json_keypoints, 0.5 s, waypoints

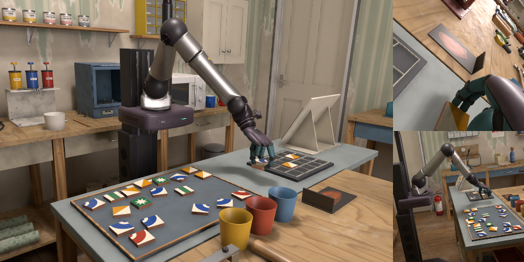R 612 66 921, 7 -9 -99, 100 1 7, 43, tips 15 18 124, 24 76 125, 6 76 125, -10 42 56, -22 42 51. Base. Camera 1239 -850 1311, -71 66 -24, 68 73 3
{"arm": {"points": [603.9, 76.3, 1040.5, 580.9, 65.3, 919.2, 643.4, 65.8, 923.4], "thumb": [15.0, 18.1, 123.9], "index": [24.0, 75.6, 125.0], "middle": [6.4, 76.0, 125.1], "ring": [-10.4, 42.1, 56.4], "little": [-21.9, 41.9, 51.3]}, "base": [0.0, 0.0, 0.000]}

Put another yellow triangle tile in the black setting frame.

{"arm": {"points": [614.3, 209.5, 1026.7, 602.4, 192.6, 906.1, 650.5, 192.3, 911.1], "thumb": [16.0, 29.9, 122.2], "index": [23.6, 70.0, 124.3], "middle": [6.2, 70.4, 123.9], "ring": [-10.3, 43.5, 55.7], "little": [-21.2, 41.0, 52.0]}, "base": [-0.1, -0.1, 0.000]}
